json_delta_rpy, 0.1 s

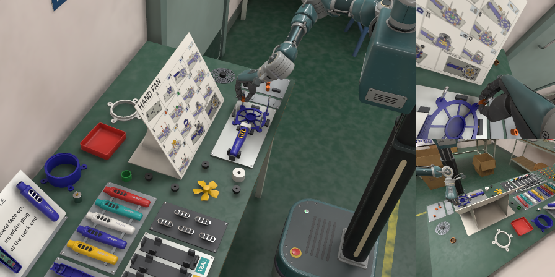R 469 -85 811, 4 2 -100, 94 -35 3, 7, tips 15 34 124, 25 56 126, 6 57 125, -10 41 59, -21 40 53. Base. Camera 194 1232 1963, 20 -67 -72, -94 -34 5

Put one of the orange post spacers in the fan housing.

{"arm": {"position": {"x": -0.2, "y": 0.4, "z": -5.9}, "grip": 0.00}}
